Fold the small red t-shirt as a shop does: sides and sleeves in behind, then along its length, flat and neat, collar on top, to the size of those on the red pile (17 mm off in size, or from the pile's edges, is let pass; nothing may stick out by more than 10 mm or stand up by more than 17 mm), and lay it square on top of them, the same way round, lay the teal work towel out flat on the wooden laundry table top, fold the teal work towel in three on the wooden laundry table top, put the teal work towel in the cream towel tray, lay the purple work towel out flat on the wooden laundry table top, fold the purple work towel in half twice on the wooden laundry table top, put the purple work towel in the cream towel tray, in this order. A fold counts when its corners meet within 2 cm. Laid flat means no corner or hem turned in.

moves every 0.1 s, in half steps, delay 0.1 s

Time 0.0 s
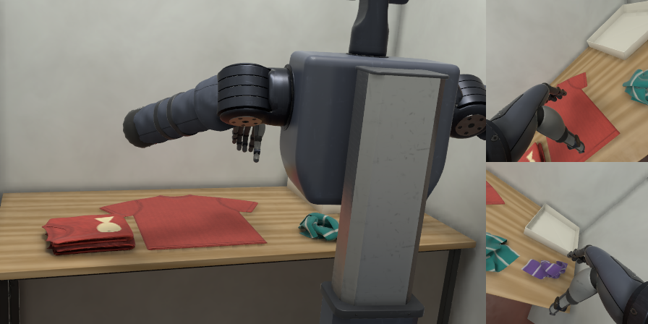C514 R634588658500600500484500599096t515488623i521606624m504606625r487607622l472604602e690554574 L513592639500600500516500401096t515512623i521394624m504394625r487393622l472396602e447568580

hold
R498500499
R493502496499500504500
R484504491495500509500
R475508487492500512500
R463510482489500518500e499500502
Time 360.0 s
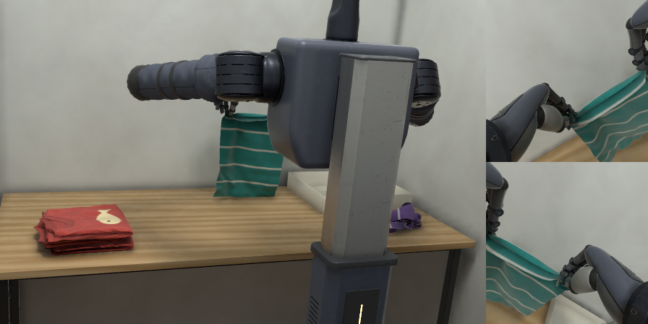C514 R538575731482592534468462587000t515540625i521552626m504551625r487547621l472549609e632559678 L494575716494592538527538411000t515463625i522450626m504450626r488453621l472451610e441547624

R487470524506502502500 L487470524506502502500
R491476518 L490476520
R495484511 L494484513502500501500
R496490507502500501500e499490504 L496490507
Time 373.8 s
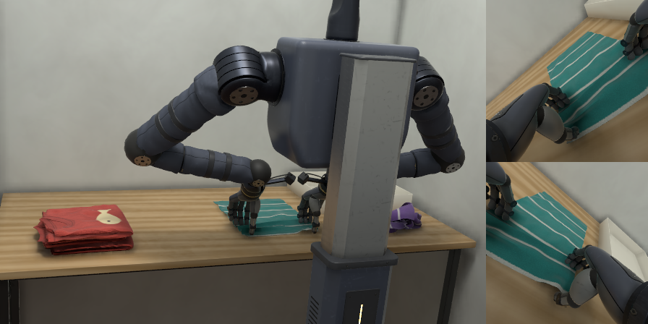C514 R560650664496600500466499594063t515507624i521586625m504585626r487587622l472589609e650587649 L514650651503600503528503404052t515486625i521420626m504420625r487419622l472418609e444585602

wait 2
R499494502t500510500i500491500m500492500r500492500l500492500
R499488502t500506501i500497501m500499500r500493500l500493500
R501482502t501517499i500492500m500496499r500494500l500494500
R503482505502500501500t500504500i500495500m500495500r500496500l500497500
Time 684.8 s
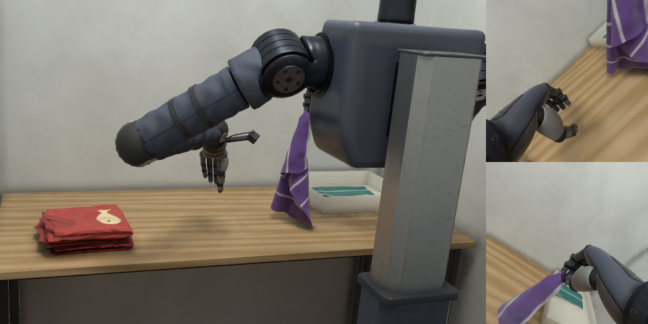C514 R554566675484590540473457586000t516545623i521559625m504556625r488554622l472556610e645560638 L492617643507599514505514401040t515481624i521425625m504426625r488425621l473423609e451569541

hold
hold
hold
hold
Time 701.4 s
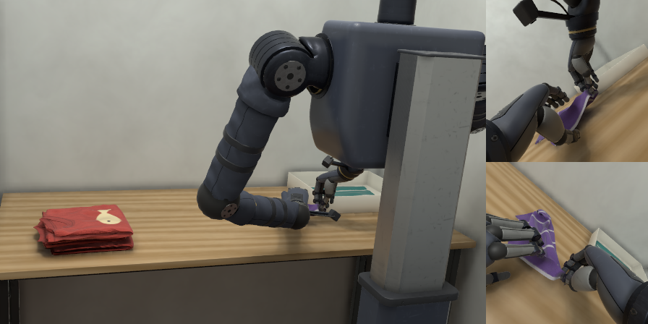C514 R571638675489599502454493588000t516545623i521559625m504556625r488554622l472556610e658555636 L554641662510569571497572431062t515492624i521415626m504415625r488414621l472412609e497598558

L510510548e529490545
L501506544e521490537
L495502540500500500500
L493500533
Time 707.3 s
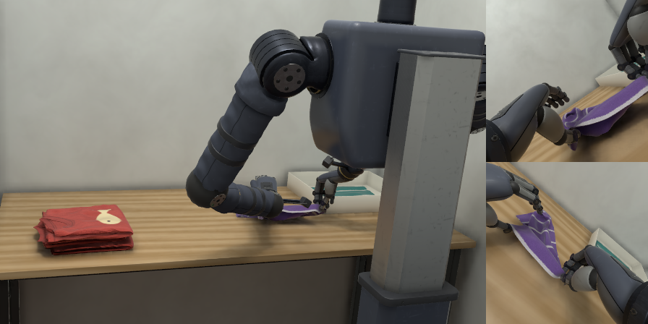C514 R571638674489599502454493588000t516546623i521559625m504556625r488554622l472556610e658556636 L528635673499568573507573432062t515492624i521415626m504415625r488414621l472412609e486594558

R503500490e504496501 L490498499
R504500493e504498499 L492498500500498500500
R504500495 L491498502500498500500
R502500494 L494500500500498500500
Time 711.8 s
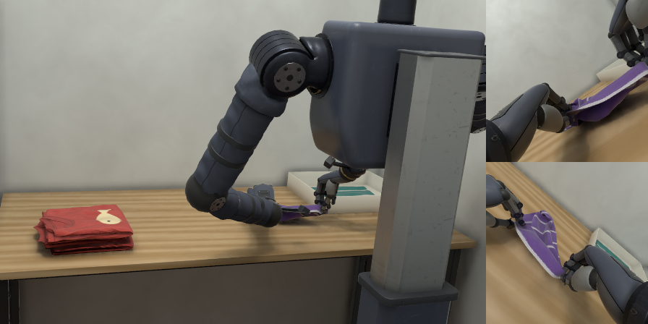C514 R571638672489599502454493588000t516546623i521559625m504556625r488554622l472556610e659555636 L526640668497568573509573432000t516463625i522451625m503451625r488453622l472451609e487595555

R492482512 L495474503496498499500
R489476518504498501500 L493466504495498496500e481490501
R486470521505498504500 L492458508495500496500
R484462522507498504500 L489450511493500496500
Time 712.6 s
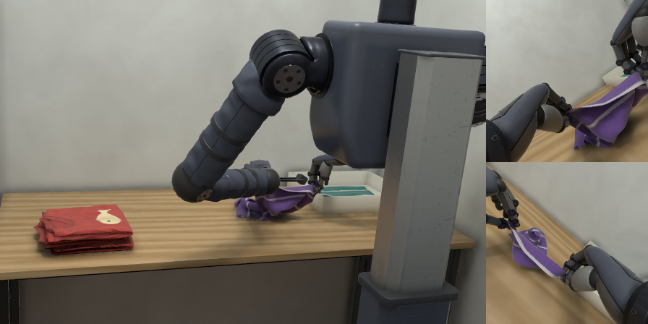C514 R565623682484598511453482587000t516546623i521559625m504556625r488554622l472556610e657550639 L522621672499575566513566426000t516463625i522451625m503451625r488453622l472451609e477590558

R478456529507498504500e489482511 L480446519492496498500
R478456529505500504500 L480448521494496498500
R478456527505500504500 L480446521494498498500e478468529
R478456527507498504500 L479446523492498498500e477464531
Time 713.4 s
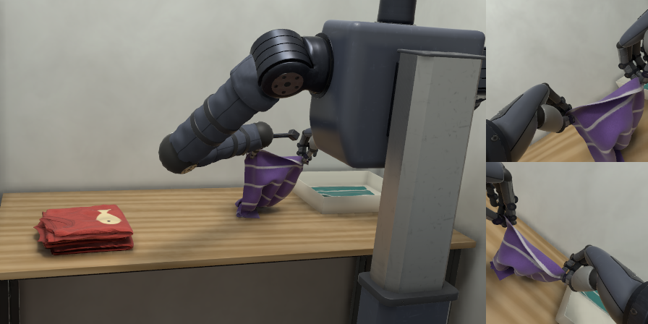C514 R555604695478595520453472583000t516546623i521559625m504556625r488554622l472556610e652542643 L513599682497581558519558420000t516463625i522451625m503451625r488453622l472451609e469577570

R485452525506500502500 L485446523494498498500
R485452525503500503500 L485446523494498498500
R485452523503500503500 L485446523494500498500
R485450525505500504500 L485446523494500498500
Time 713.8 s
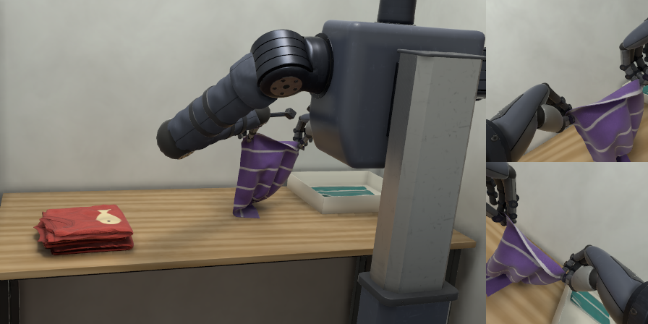C514 R552594700477594523453468583000t516546623i521559625m504556625r488554622l472556610e650538645 L510587687498584554520554418000t516463625i522451625m503451625r488453622l472451609e467570576

R487452524 L485446523494500498500
R487450524503500503500e490470508 L487444524494500498500
R487448524505500504500 L487444524494500498500
R488448522506500502500 L487444524496500499500e495458528
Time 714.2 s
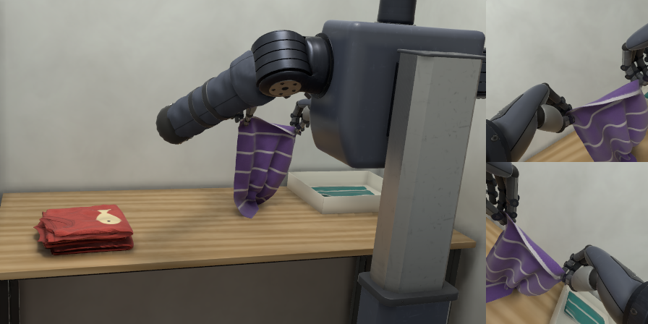C514 R549583706475593526454465581000t516546623i521559625m504556625r488554622l472556610e647532646 L507575692499586551521550416000t516463625i522451625m503451625r488453622l472451609e466562582

R488450520504500501500 L487446524496500499500
R490450520503500503500 L488446522494500498500
R490452520503500503500 L490450520494500498500
R493458517504500501500 L490454520496500499500
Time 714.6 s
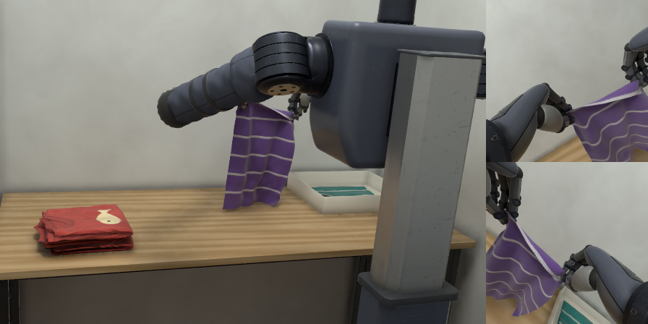C514 R547573710474592528454462581000t516546623i521559625m504556625r488554622l472556610e646529647 L505565696499588548521547414000t516463625i522451625m503451625r488453622l472451609e466556586

R494462515504500501500 L493462517496500499500
R495470511 L494470513
R496478507501500502500 L495478509
R499486504e498488501 L496484505500500500500
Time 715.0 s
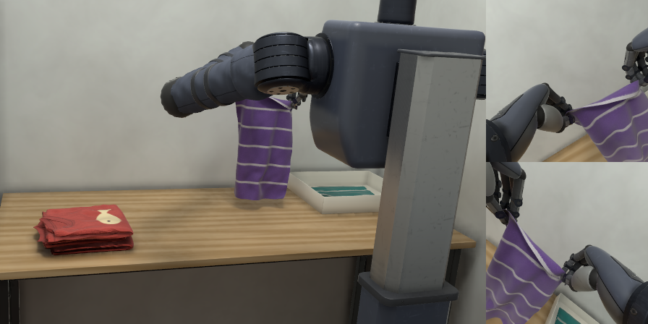C514 R545565713473591530455460580000t516546623i521559625m504556625r488554622l472556610e644525648 L503558699500589546521545413000t516463625i522451625m503451625r488453622l472451609e467550591

R499492502502500501500 L499492502
L500496500m501504498
L500498500
R500500500
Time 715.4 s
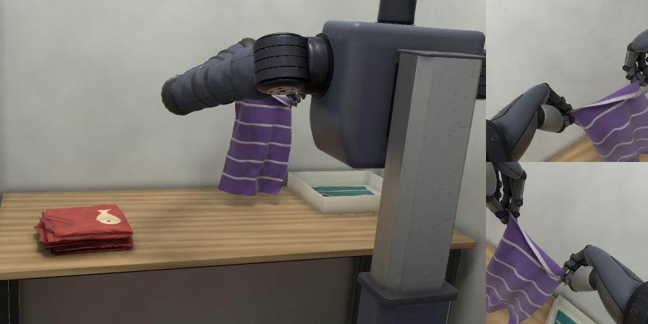C514 R545564713472591531455459579000t516546623i521559625m504556625r488554622l472556610e644524648 L503556700500589545521544413000t516463625i522451625m504451625r488453622l472451609e467549591

Lt501484495
L500500500
hold
hold
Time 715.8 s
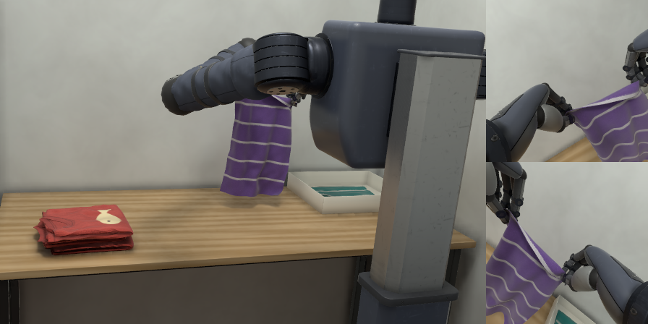C514 R545565713472591531455459579000t516546623i521559625m504556625r488554622l472556610e644524648 L503556700500589545521544413000t516463625i522450625m504451626r488453622l472451609e467549591

hold
hold
hold
hold
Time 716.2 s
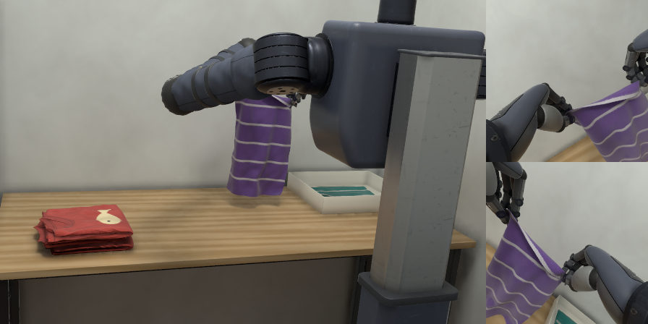C514 R545565713472591531455459579000t516546623i521559625m504556625r488554622l472556610e644524648 L503557700500589545521544413000t516463625i522450626m504451626r488453622l472451609e467549591

hold
hold
hold
hold
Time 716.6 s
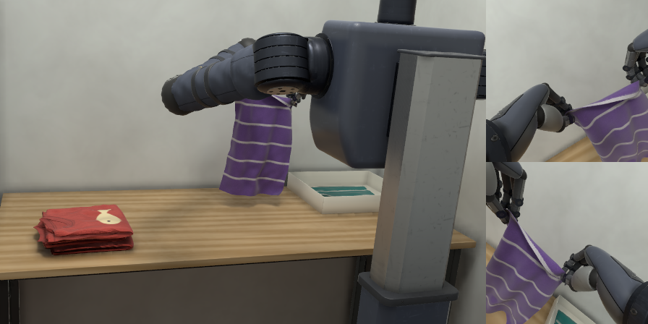C514 R545565713472591531455459579000t516546623i521559625m504556625r488554622l472556610e644524648 L503557700500589545521544413000t516463625i522450626m504451626r488453622l472451609e467549591

hold
hold
hold
hold
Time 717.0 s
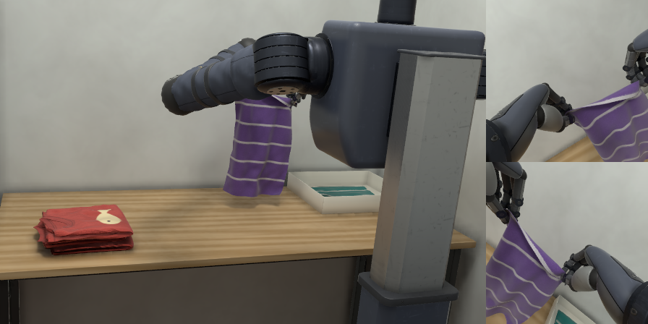C514 R545565713472591531455459579000t516546623i521559625m504556625r488554622l472556610e644524648 L503557700500589545521544413000t516463625i522450626m504451626r488453622l472451609e467549591

hold
hold
hold
hold
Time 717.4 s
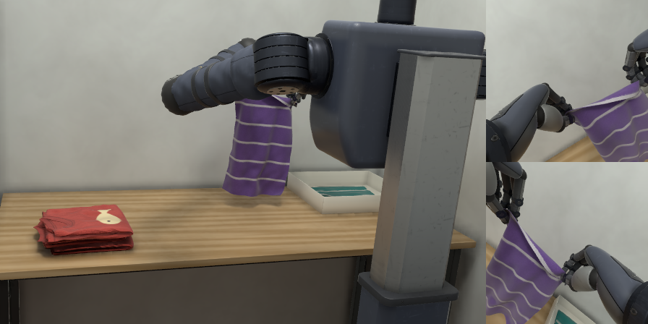C514 R545565713472591531455459579000t516546623i521559625m504556625r488554622l472556610e644524648 L503557700500589545521544413000t516463625i522450626m504451626r488453622l472451609e467549591

hold
hold
hold
hold
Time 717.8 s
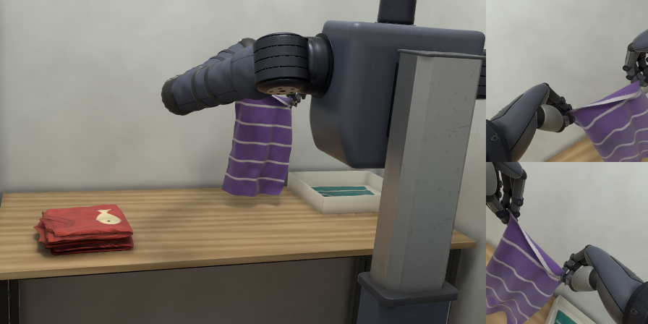C514 R545565713472591531455459579000t516546623i521559625m504556625r488554622l472556610e644524648 L503557700500589545521544413000t516463625i522450626m504451626r488453622l472451609e467549591

hold
hold
hold
hold
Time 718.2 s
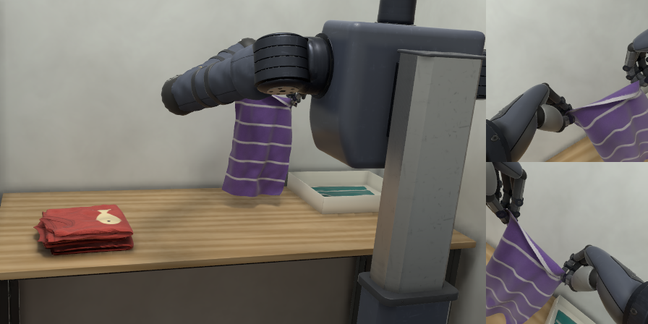C514 R545565713472591531455459579000t516546623i521559625m504556625r488554622l472556610e644524648 L503557700500589545521544413000t516463625i522450626m504451626r488453622l472451609e467549591

hold
hold
hold
hold
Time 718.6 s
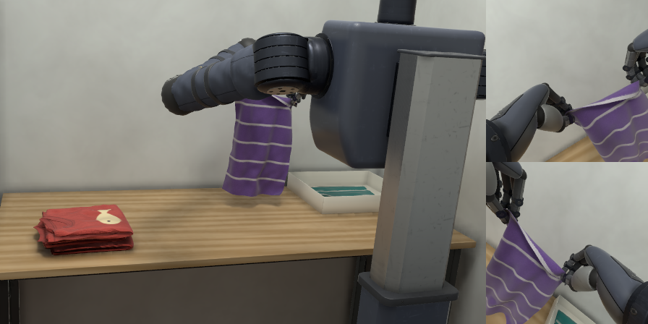C514 R545565713472591531455459579000t516546623i521559625m504556625r488554622l472556610e644524648 L503557700500589545521544413000t516463625i522450626m504451626r488453622l472451609e467549591

hold
hold
hold
hold
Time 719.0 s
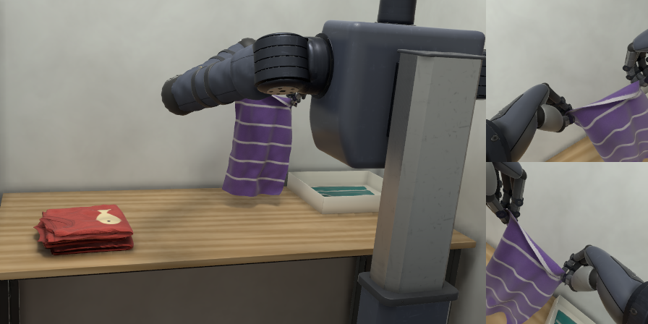C514 R545565713472591531455459579000t516546623i521559625m504556625r488554622l472556610e644524648 L503557700500589545521544413000t516463625i522450626m504451626r488453622l472451609e467549591

hold
hold
hold
hold
hold
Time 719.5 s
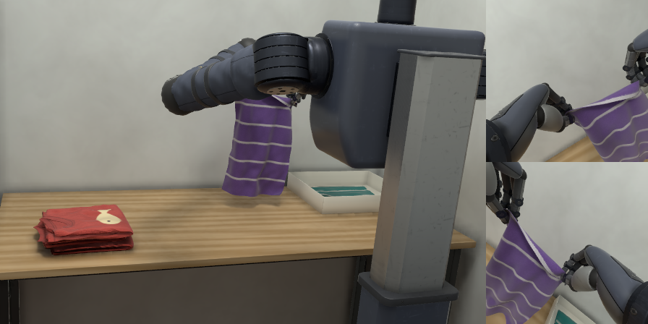C514 R545565713472591531455459579000t516546623i521559625m504556625r488554622l472556610e644524648 L503557700500589545521544413000t516463625i522450626m504451626r488453622l472451609e467549591

hold
hold
hold
hold
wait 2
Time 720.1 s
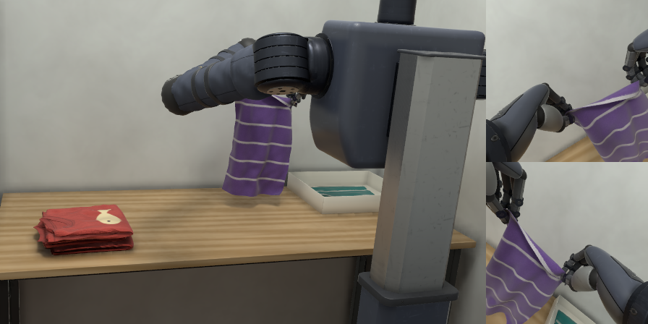C514 R545565713472591531455459579000t516546623i521559625m504556625r488554622l472556610e644524648 L503557700500589545521544413000t516463625i522450626m504451626r488453622l472451609e467549591

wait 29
R499500502 L499500502
R498500506 L498500506
R496500514 L496500514
R497500520 L497500520
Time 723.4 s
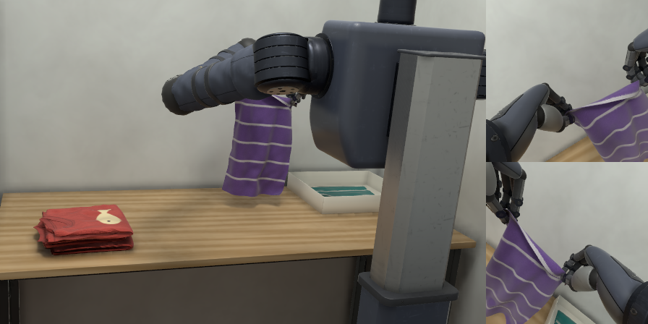C514 R545565714472591531455459579000t516546623i521559625m504556625r488554622l472556610e644524648 L503557700500589545521544413000t516463625i522450626m504451626r488453622l472451609e467549591

R495502526 L495502528
R492506529 L494504531
R492510531 L493508533
R493512535 L491514535
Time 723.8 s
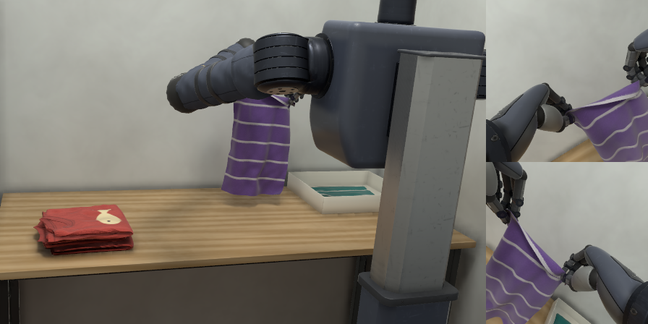C514 R544566720472591531455459579000t516546623i521559625m504556625r488554622l472556610e639524649 L502557707500589545521544413000t516463625i522450626m504451626r488453622l472451609e471548595

R493516533 L493518533e515490514
R494522529 L494522529500500500500e517494515
R498532524 L496532522e516506509
R498538516 L499544512
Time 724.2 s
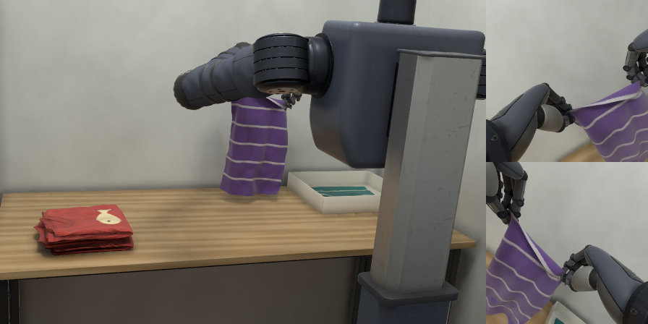C514 R542569726472591531455459579000t516546623i521559625m504556625r488554622l472556610e634526649 L500561713500589545521544413000t516463625i522450626m504451626r488453622l472451609e474547598

R501544504 L500548500
R500546492498500499500 L502546486
R502544476 L504544470
R502540463498500499500e518518496 L503540459
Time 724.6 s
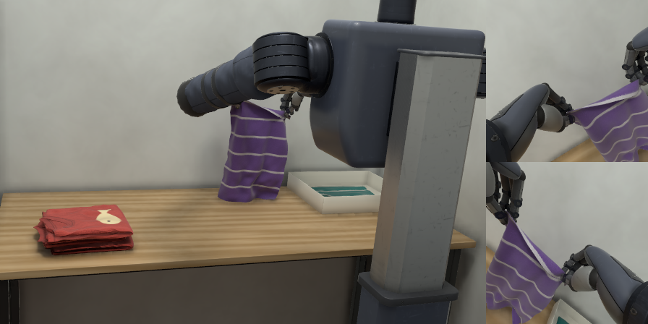C514 R542579727473591530455460580000t516546623i521559625m504556625r488554622l472556610e633532649 L500572713500589545521544413000t516463625i522450626m504451626r488453622l472451609e474553595

R505536458e519520497 L502538455
R505534458497500497500 L504536455
R503534457 L506534456
R503534459497500497500 L503536457
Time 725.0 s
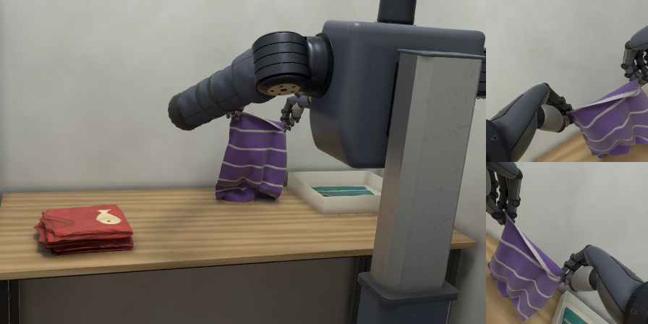C514 R543586719473592529454462580000t516546623i521559625m504556625r488554622l472556610e636536648 L501579705500589545521544413000t516463625i522450626m504451626r488453622l472451609e471559589

R505534460496500499500 L505536458
R505532458496500499500 L506536456e482520466
R508534456497500497500 L508534455500500500500e484520467
R507534458497500497500 L508534456502500501500e489522466
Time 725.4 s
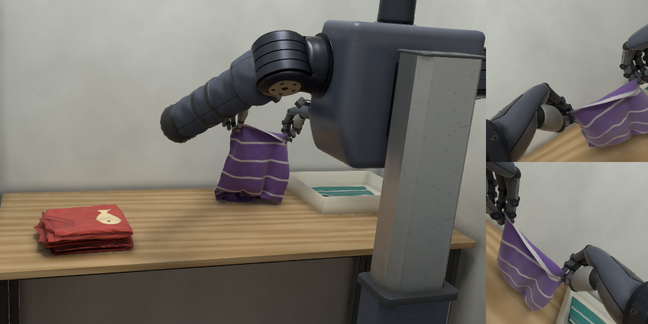C514 R544595709475593526454464581000t516546623i521559625m504556625r488554622l472556610e641542646 L502588694500589545521545413000t516463625i522450626m504451626r488453622l472451609e467565580

R507534458494500498500 L508536456
R507532458 L510536457
R509534459497500497500 L510536457
R509534459497500497500e512510495 L512534458502500501500
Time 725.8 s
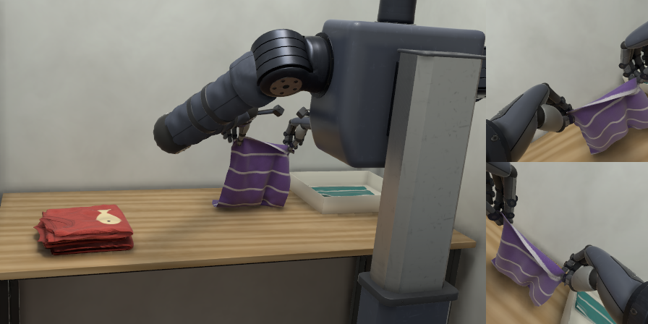C514 R545601701476594524454467582000t516546623i521559625m504556625r488554622l472556610e643545645 L504595686500589546521545413000t516463625i522450626m504451626r488453622l472451609e465569574

R509532461494500498500e510512494 L512536458
R511534459495500496500e513518491 L512536458
R511534459497500497500e511518491 L512536458
R511534459497500497500 L512536458
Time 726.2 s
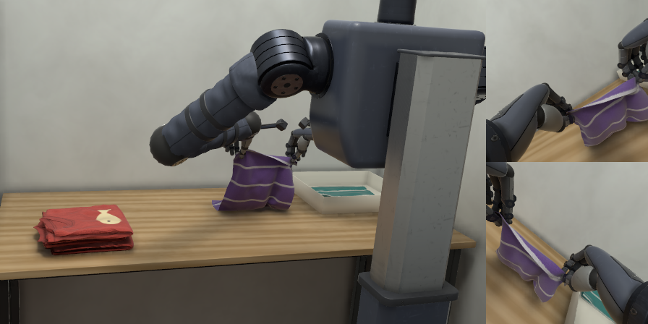C514 R548609692478595521453471583000t516546623i521559625m504556625r488554622l472556610e646549643 L506602677499588547521546414000t516463625i522450626m504451626r488453622l472451609e465575567

R509534459494500498500 L512536458502500501500
R510534461 L512536458
R510534461497500497500 L513536460e500516469
R513534460497498497500 L513536460e500514469
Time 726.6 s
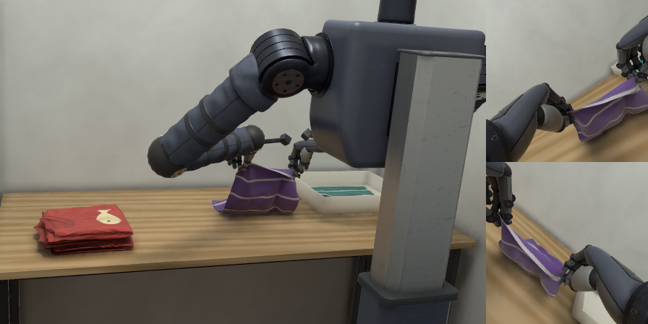C514 R550617683480596518453474584000t516546623i521559625m504556625r488554622l472556610e649554640 L509611666499588548521547414000t516463625i522450626m504451626r488453622l472451609e465580557

R512534462495500496500 L513536458502500501500e503516466
R513536460495500496500 L513536458
R511534459495500496500 L513536458502500501500
R513534460495500496500 L513536458502500501500
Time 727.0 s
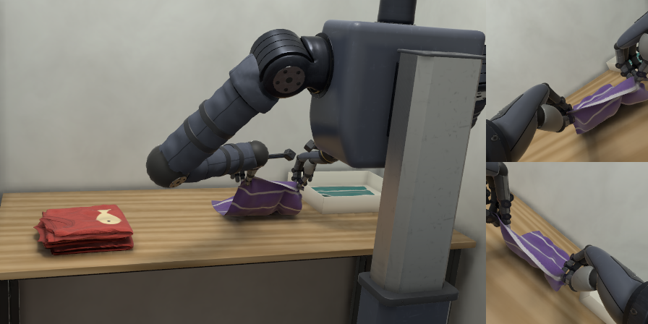C514 R553625674482597515452478585000t516546623i521559625m504556625r488554622l472556610e650558638 L512619658499587549521548415000t516463625i522450626m504451626r488453622l472451609e466584549

R511532459494500498500e506512491 L513536458502500501500
R513534460494500498500 L513534458502500501500
R512534462495500496500 L513534458504500501500
R512534462495500496500 L513534458
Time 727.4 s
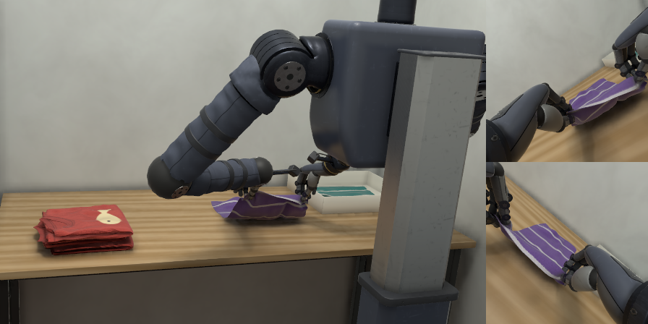C514 R556632665484598511452482586000t516546623i521559625m504556625r488554622l472556610e652561635 L515626649498586550521550416000t516463625i522450626m504451626r488453622l472451609e468587541

R510530463495500496500 L513532460502500501500e506508471
R511528466493500496500 L512530464502500501500e505506474
R508524469493500496500 L511526468502500501500e506506477
R509522474495500496500 L510524470502500501500
